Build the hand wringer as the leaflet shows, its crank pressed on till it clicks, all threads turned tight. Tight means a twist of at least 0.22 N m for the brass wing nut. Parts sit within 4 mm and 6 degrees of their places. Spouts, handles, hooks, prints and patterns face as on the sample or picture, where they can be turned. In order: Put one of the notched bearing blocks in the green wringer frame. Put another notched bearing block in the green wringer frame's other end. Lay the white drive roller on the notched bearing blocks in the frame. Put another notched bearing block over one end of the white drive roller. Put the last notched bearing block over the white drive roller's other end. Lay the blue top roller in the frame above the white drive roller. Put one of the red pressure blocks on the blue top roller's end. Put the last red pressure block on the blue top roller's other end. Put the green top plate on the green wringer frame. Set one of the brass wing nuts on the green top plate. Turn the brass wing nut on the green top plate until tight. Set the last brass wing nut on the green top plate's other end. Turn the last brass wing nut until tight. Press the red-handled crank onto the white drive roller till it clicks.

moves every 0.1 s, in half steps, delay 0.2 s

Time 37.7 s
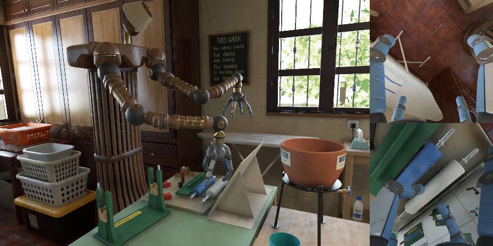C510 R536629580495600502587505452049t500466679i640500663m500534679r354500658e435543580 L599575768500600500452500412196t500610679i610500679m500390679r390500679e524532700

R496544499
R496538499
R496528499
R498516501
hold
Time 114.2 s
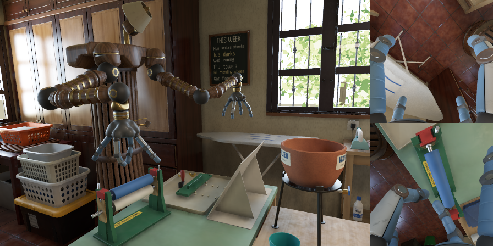C510 R435583516501600500479501402021t500479676i640500663m500519676r357500660e340518562 L599575767500600500452500412196t500610679i610500679m500390679r390500679e524532701

R559516598502464500500e533514491
R562514595500464498500r496500496e542514489
R562516593500462500500m500501501e548514487
R565516590502462500500i501500499e559512485
R567516588502464500500r496500496e565510485
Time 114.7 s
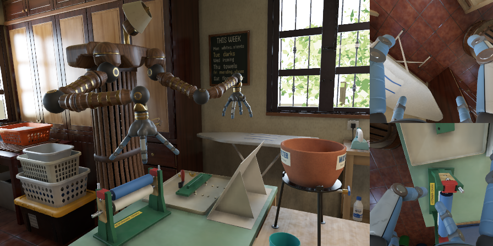C510 R453589544501600500518500402032t500474679i645500658m500526678r357500660e349522560 L599575767500600500452500412196t500610679i610500679m500390679r390500679e524532700

R570514587500464498500e571510486
R572514587500462498500e575510487
R575514584500462500500e587508488
R575514580500464500500r495500496e593508491
R578514578500464500500e596506494
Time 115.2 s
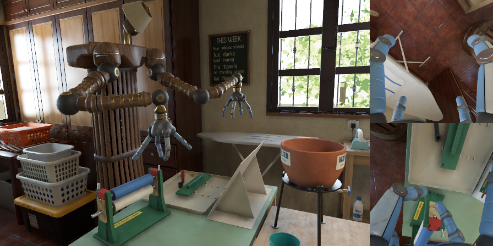C510 R473593567500600500551500414032t500474679i646500658m500526679r357500660e368524557 L599575767500600500452500412196t500610679i610500679m500390679r390500679e524532700

R580514577500464500500r497500497e601502498
R581518575500464498500
R580526571499464498500
R571544564499468498500
R561564556500474500500e581524523
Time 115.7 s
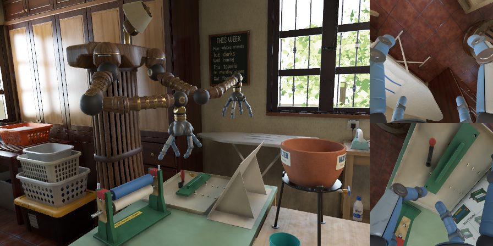C510 R493598585500600500575500434032t500474679i646500658m500526679r354500657e389525556 L599575767500600500452500412196t500610679i610500679m500390679r390500679e524532700

R547582542500480498500e562530525
R531594526499486498500e541540526
R513588513500492498500e521542524
R502566507
R498538501
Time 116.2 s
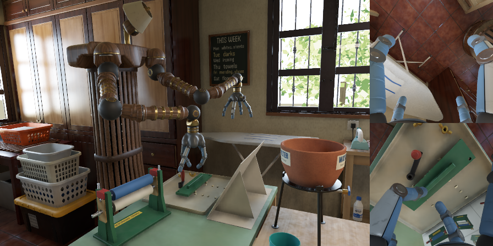C510 R506619597499600500587500451032t500474679i646500657m500526679r354500657e408532562 L599575767500600500452500412196t500610679i610500679m500390679r390500679e524532700

R498514500
hold
hold
hold
hold
R498500501
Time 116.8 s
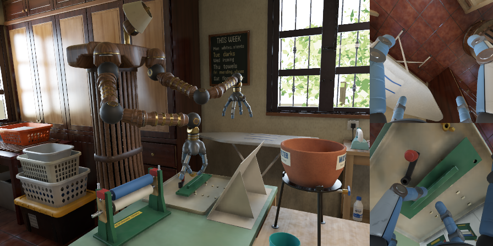C510 R507626597500600500587500451032t500474679i646500657m500526679r354500657e408537565 L599575767500600500452500412196t500610679i610500679m500390679r390500679e524532700

hold
R498500500
hold
hold
hold
R498516501
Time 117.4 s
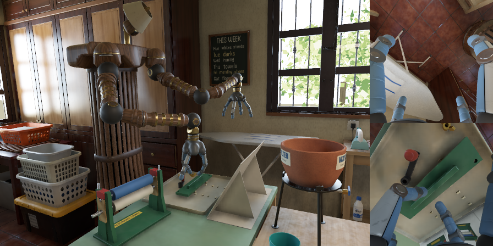C510 R507627597500600500587500451032t500474679i646500657m500526679r354500657e408538565 L599575767500600500452500412196t500610679i610500679m500390679r390500679e524532700

R497534503
R497542503
R500542500t500502500m500497500e512514511
R500534502t500504500m500495500
R498522501t500504500m500495500
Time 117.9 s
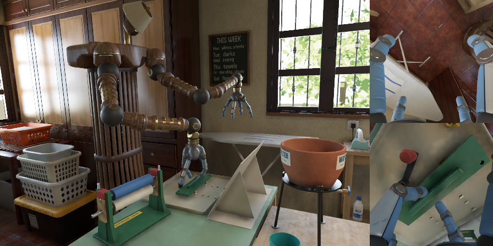C510 R507635597500600500587500451032t500475679i646500657m500526679r354500657e409541567 L599575767500600500452500412196t500610679i610500679m500390679r390500679e524532700

Rt500505500m500495500
R498502501t500503499i499500501m500495498r501500501
Rt500514492i496500504m500478487r506500505
Rt500525484i493500506m500464474r507500506
R498494501t500527481i492500507m500460468r508500506
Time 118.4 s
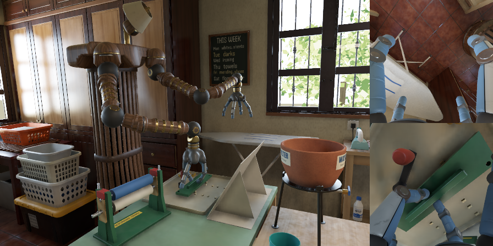C510 R507638597500600500587500451018t500481678i646500658m500518678r354500657e409542568 L599575768500600500452500412196t500610679i610500679m500390679r390500679e524532700

R498472501t500525483i490500508m500463471r508500506
R498446501i493500505r508500506
R500412500i494500504r508500505e507460481
R496386501i496500503m500463470r508500505e506450477
R493378496i495500503r508500505e502448476
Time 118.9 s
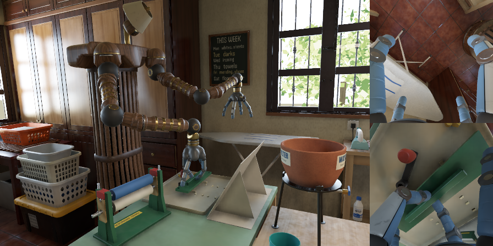C510 R506629597500600500587500451009t500485676i632500669m500514676r367500668e408538565 L599575767500600500452500412196t500610679i610500679m500390679r390500679e524532700

R487382495r508500505e499450477
R482386490i498500501r509500505e493448476
R472390481500502502500i497500502r509500504e483448475
R454402468i496500502r507500503e462454477
R438420456500502500500e442460478
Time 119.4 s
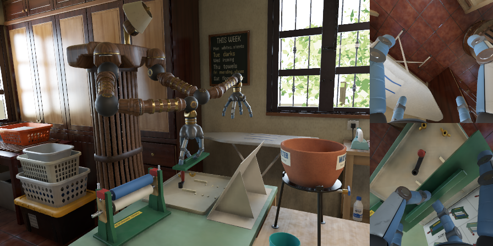C510 R502599594500600500587499451009t500485676i627500672m501514676r380500675e404525558 L599575767500600500452500412196t500610679i610500679m500390679r390500679e524532700

R423450444500504500500e422472481
R414472436502506500500i497500501e410484489
R413486432501504502500e407490494
R417486427500504502500i496500502m499463470r501500501e412486497
R421486426500504502500i496500502e418484501
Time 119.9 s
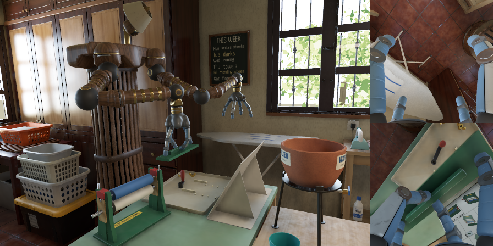C510 R482588578501600500585499448009t500485676i621500675m500514676r384500676e380518554 L598575767500600500452500412196t500610679i610500679m500390679r390500679e524532700

R424484422500504502500e423482504
R429484419500506502500e433482506
R434484416e441480506
R437484413498504500500e451480507
R439484409498506500500e459482507
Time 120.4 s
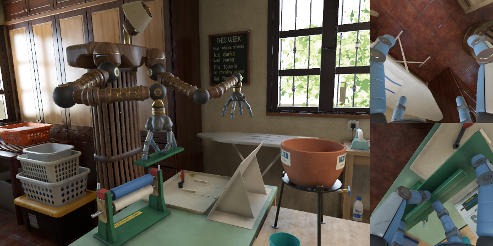C510 R464586558500600500583500445009t500485676i617500677m500514676r384500677e361515555 L598575767500600500452500412196t500610679i610500679m500390679r390500679e524532700

R446482407e468480505
R451482406500504502500e477480503
R455482405500506502500e490484500
R458484401e499486498
R462488402498504500500e505486495
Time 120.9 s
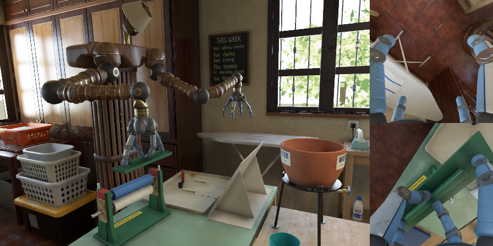C510 R448583529500600501581501441009t500485676i617500677m500514676r385500677e347510558 L599575767500600500452500412196t500610679i610500679m500390679r390500679e524532701

R466492410496504499500e510486494
R475500432496504499500e514496495
R483506459e515504495
R494504484e515506495
R498496500498500501500e514500495
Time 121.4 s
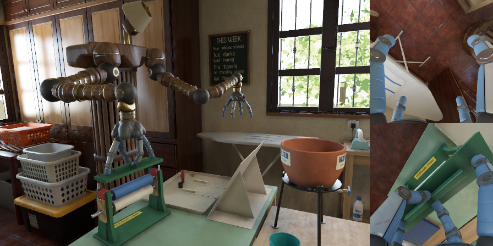C510 R440584507501600501579500439009t500485676i617500677m500514676r384500677e347508557 L598575767500600500452500412196t500610679i610500679m500390679r390500679e524532701

Re511500496
hold
hold
R501494504
R501498502
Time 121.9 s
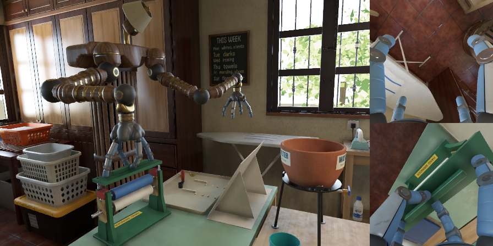C510 R439584506500600500579500439009t500485676i617500677m500514676r384500677e347509557 L599575767500600500452500412196t500610679i610500679m500390679r390500679e524532701

R501504504
R499510504
R499514504e511508498
R499514504e511508498
R499514504e511508498
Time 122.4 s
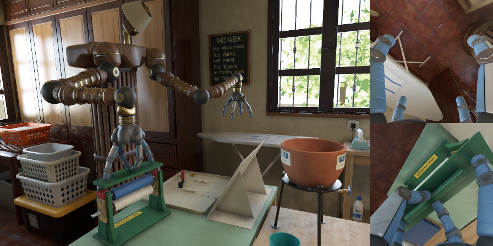C510 R440588506500600500579500439009t500485676i617500677m500514676r384500677e348511558 L599575767500600500452500412196t500610679i610500679m500390679r390500679e524532701

R499512504e508510500
R499504504e509504498
Re509502498
hold
hold
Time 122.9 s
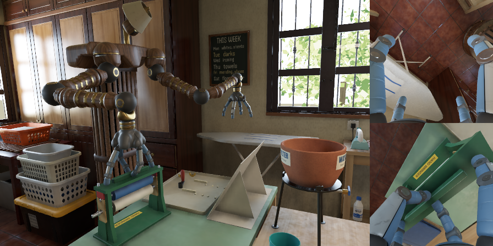C510 R440592506500600500579500439009t500486676i617500677m500514676r384500677e348512558 L599575767500600500452500412196t500610679i610500679m500390679r390500679e524532701

R499500504t500519487i499500500m500471479
Rt500507496m500489494
Rt500499500i501500500m500501500
Rt500499500i501500500m500501500
Rt500498500m500501500
Rt500498500m500502500
Rt500497500m500503500
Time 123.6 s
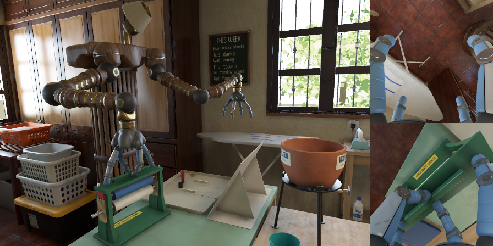C510 R440592506500600500579500439014t500483676i617500677m500516676r384500677e349513558 L599575767500600500452500412196t500610679i610500679m500390679r390500679e524532700

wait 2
Rt500498500m500502500
R499494504
R499476504
R501452504t500499501i508500496m500502501r491500496e504474493
R507430514t500498502i516500491m500503502r483500491e504462491
R513422524t500497502i517500490m500504502r477500486e506462491
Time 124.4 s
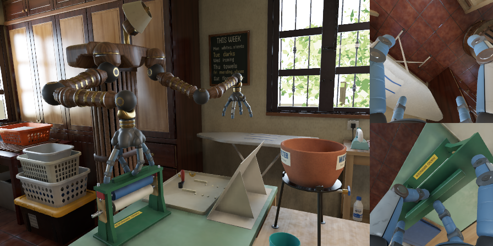C510 R440589507500600500579500439020t500480676i617500677m500519676r384500677e348512558 L599575767500600500452500412196t500610679i610500679m500390679r390500679e524532701

R518442529t500497502i515500490m500504502r481500486e512476493
R520468529i512500491r487500490e516490494
R514488520t500498501i510500492r492500493e511498496
Ri508500493r495500496
hold
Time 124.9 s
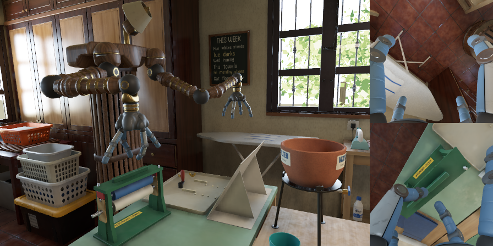C510 R444575512500600499579500439028t500476678i640500663m500524678r358500661e348504556 L599575767500600500452500412196t500610679i610500679m500390679r390500679e524532701

hold
hold
hold
R501498506
R501496506
R501496504
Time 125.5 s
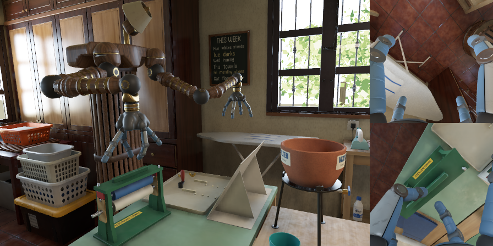C510 R444575512500600500579500439029t500475679i646500658m500524678r354500658e349504556 L598575767500600500452500412196t500610679i610500679m500390679r390500679e524532700

hold
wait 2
Rt500496502i498500501m500505502r501500501
Rt500475507i490500508m500525507r510500508
Rt500445507i478500515m500555507r522500515
Rt500433501i470500518m500573500r531500518
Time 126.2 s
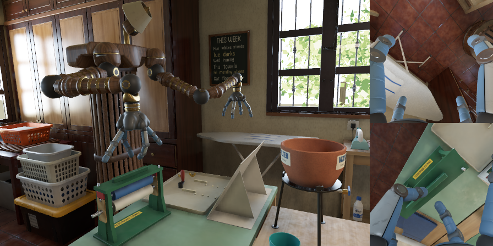C510 R445575513500600500579500439031t500475679i645500658m500525679r354500658e349504556 L599575767500600500452500412196t500610679i610500679m500390679r390500679e524532700

Rt500442493i473500514m500563493r527500513
Rt500464492
Rm500516495r507500503
hold
hold
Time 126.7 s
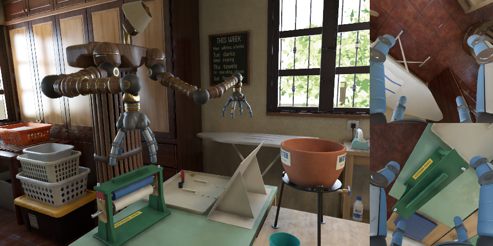C510 R445575513500600500579500439196t500392680i611500678m500607680r389500678e349504556 L599575767500600500452500412196t500610679i610500679m500390679r390500679e524532701

Rt500501500
R503500513500498498500t500512500i494500500m500494500r506500500
R511506529500492498500t500513500i488500500m500488500r512500500
R522514553500486500500t500511500i488500500m500488500r512500500
R534522574500482500500t500507500i488500500m500489500r511500500e519512496
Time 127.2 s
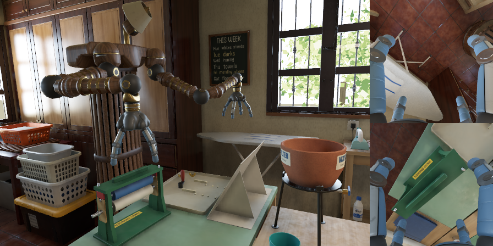C510 R445576514501600500580500440191t500396679i606500679m500606679r394500679e348505556 L599575767500600500452500412196t500610679i610500679m500390679r390500679e524532700

R539526585500478500500t500505500i488500500m500489500r511500500e524514495
R542526590500476500500t500505500i488500500m500489500r511500500e526520496
R542528590500476500500t500505500i488500500m500489500r511500500e532522495
R540528590500476500500t500507500i488500500m500489500r512500500e536520494
R540528590500476500500t500508500i488500500m500489500r512500500e538520495
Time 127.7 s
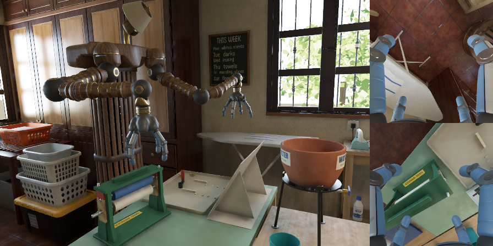C510 R454582532500600500589500454163t500407679i588500679m500589679r411500679e351509556 L599575767500600500452500412196t500610679i610500679m500390679r390500679e524532701

R542528590502476500500t500509500i488500500m500489500r512500500e545522494
R542526590500478500500t500509500i488500500m500489500r512500500e548522495
R542528590500478500500t500509500i488500500m500488500r512500500e550524496
R542526590500476500500t500509500i488500500m500488500r512500500e554524497
R540528590502476500500t500509500i488500500m500488500r512500500e558522497
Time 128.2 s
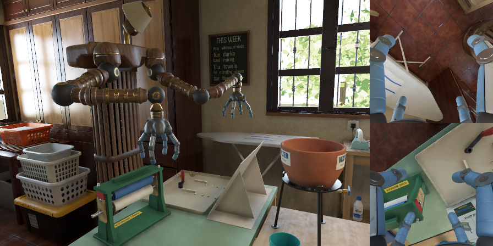C510 R465590556500600499597500475135t500419679i571500679m500573679r428500679e361514555 L599575767500600500452500412196t500610679i610500679m500390679r390500679e524532700

R540528590502476499500t500510500i488500500m500488500r512500500e562518498
R540528592500476498500t500512500i488500500m500488500r512500500e566522501
R540526590500476500500t500512500i488500500m500487500r512500500
R542526590500476500500t500512500i488500500m500487500r512500500
R542528590500476500500t500513500i488500500m500487500r513500500
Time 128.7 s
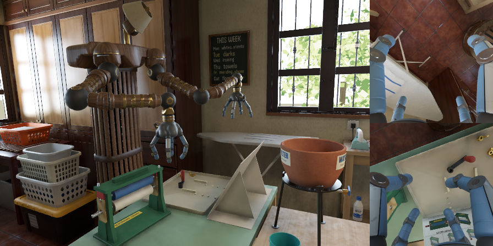C510 R477598580500600500600500497102t500434679i553500679m500555679r446500679e376519554 L599575767500600500452500412196t500610679i610500679m500390679r390500679e524532700

R540528590500476500500t500513500i488500500m500487500r513500500e577524512
R540528590500476498500t500513500i487500500m500487500r513500500e579518515
R541530588500478498500t500513500i487500500m500487500r513500500e580520519
R539532587500478500500t500513499i494500499m500493499r506500499e581524523
R539536587500478500500t500513499i494500499m500493499r506500499e580526527
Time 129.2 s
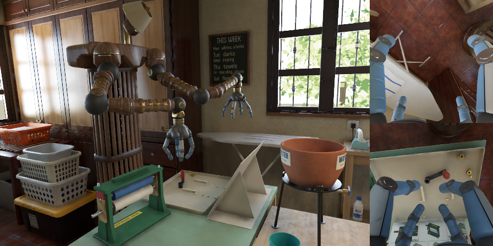C510 R490607606500600499597500522058t500457679i533500679m500535680r466500679e401526558 L599575767500600500452500412196t500610679i610500679m500390679r390500679e524532700

R539542585500478498500t500504499i497500499m500497499r503500499e576528533
R536548581500478498500t500506497i486500494m500486494r514500494e572530536
R532556571500480500500t500501500i499500500m500498500r501500500e565532538
R526564562502484500500t500502501m500501501e554536540
R518560543500488498500t500501502e535532533
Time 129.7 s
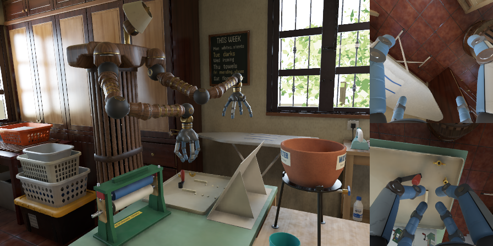C510 R501619629500600499591501542032t500470677i521500676m500522676r479500676e421534567 L599575768500600500452500412196t500610679i610500679m500390679r390500679e524532700

R509550523t500503501e515526522
R502530507500498498500t500508496i488500494m500488494r513500494
R498512501t500518490i473500485m500473485r527500485
Rt500500501i502500501m500502501r498500501
hold
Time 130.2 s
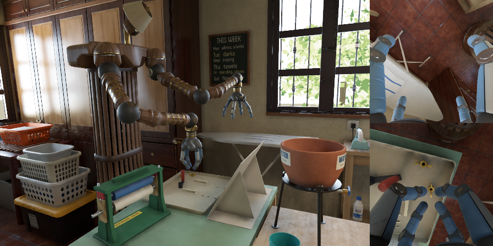C510 R505632637499600500587501549024t500477677i519500676m500520676r481500676e426540573 L599575768500600500452500412196t500610679i610500679m500390679r390500679e524532700

hold
hold
hold
R497498497
hold
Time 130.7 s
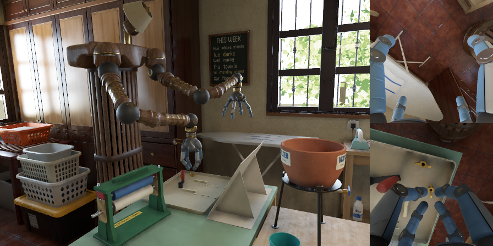C510 R505633637500600500587500549031t500475679i525500678m500525678r475500678e426540573 L599575768500600500452500412196t500610679i610500679m500390679r390500679e524532700

R496500499
hold
hold
R500516500
R500534500
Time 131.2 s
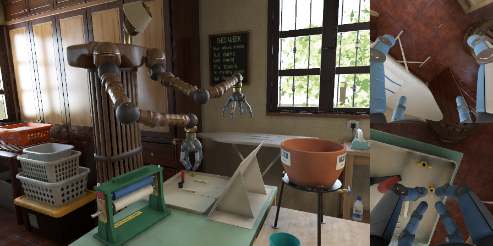C510 R504633636500600500587500549031t500475679i525500678m500525678r475500678e425540572 L599575768500600500452500412196t500610679i610500679m500390679r390500679e524532700

R500544500
R498544501500498498500t500503500i498500501m500498501r502500501
R498534501t500505500i496500501m500496501r504500501
R498520500t500505500m500495500r505500500
R498510501t500503499i496500498m500495498r504500498
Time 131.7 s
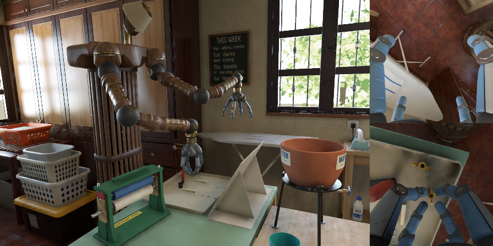C510 R505643636500600500587500549029t500476679i525500679m500525679r475500679e425545575 L599575768500600500452500412196t500610679i610500679m500390679r390500679e524532700

Rt500509496i487500494m500487494r513500494
Rt500513493i482500490m500482490r518500490
Rt500517490i476500485m500476485r524500485
R500496502t500516490i477500485m500477485r523500485
R498478500t500515491r522500486e508486494
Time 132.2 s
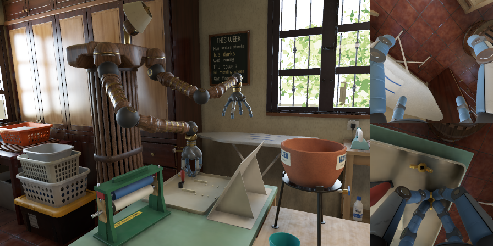C510 R505645636500600500587500549013t500484677i516500676m500516676r484500676e425545576 L599575768500600500452500412196t500610679i610500679m500390679r390500679e524532700

R498454493
R497428479500502500500
R495416460500504500500
R495420437500506500500
R492434420500506502500e470452464
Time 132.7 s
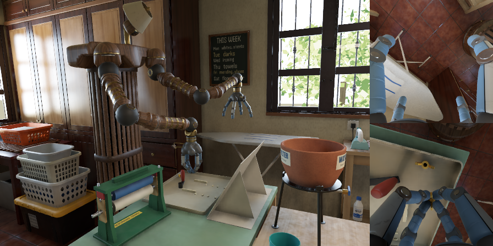C510 R505633633501600500587500548011t500485676i516499676m500515676r485500676e422538570 L599575768500600500452500412196t500610679i610500679m500390679r390500679e524532700

R493448408500506502500e465454465
R492458404500506500500e460462470
R488462403500508500500e455468473
R484462402500508500500e457468475
R480462403500508500500e456468477
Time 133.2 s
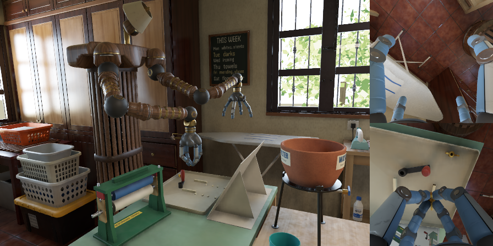C510 R503619612501600500590500544011t500485676i516499676m500515676r485500676e413529562 L599575767500600500452500412196t500610679i610500679m500390679r390500679e524532700

R476460404500508500500
R473460407500508502500
R471462407500508502500
R464462409498508500500e456468485
R460460410498508500500
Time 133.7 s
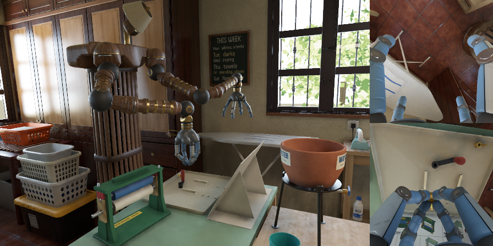C510 R497608583500600500593500536011t500485676i516499676m500515676r485500676e396519555 L599575767500600500452500412196t500610679i610500679m500390679r390500679e524532700

R457460412500508500500i477502486m501478486r521500487
R455460413500508500500
R452462417498506500500e454472493
R450462418500506502500e458468494
R445460419500508502500e458470496
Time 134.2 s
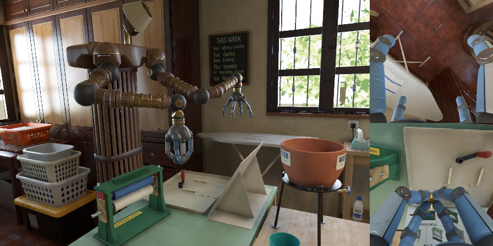C510 R487598560501600500595499530011t500485676i515500676m500515676r485500676e383513553 L599575767500600500452500412196t500610679i610500679m500390679r390500679e524532700

R442462422500508500500e453476499
R440466424498508500500e459480500
R443472429498508501500e465484502
R457486447e481494502
R473500467500502500500i477500485e489500502
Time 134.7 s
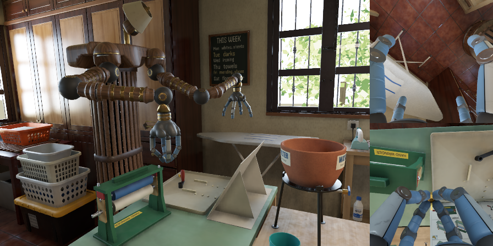C510 R472589538501600500597499523011t500485676i515500676m500515676r485500676e369505552 L599575767500600500452500412196t500610679i610500679m500390679r390500679e524532700

R487504487
hold
hold
hold
hold
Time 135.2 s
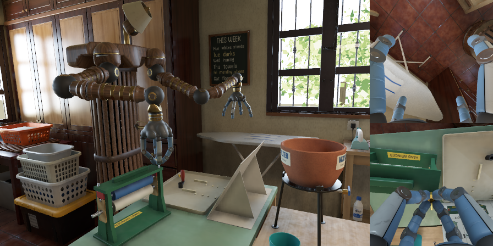C510 R466588529500600500598500521011t500485676i515500676m500515676r485500676e364504553 L599575767500600500452500412196t500610679i610500679m500390679r390500679e524532700

hold
hold
R501496506
hold
hold
hold
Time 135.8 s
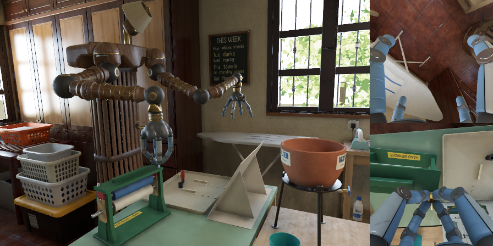C510 R466588529500600500598500521011t500485676i515500676m500515676r485500676e364504552 L599575767500600500452500412196t500610679i610500679m500390679r390500679e524532700

R500498502500504500500
R500500500500508500500
R500504502
R498510501
R498512501
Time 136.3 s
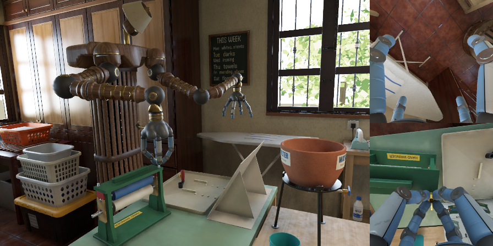C510 R466589529500600500598500518011t500485676i515500676m500515676r485500676e364505553 L599575767500600500452500412196t500610679i610500679m500390679r390500679e524532700

R499510504
R499506504
hold
hold
R497500503500540500500
R497500503500580500500e510514500
